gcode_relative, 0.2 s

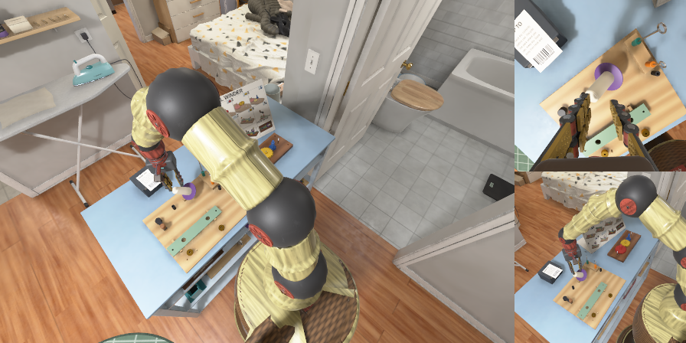R 606 69 180, -1 -1 -100, -51 -86 2, 34. Base. Camera 30 144 966, 41 -39 -83, -68 -73 0

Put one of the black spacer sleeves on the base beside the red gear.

G91 G1 X4.0 Y36.2 Z-21.3 A-0.3 B-0.3 C-3.2 S33.5
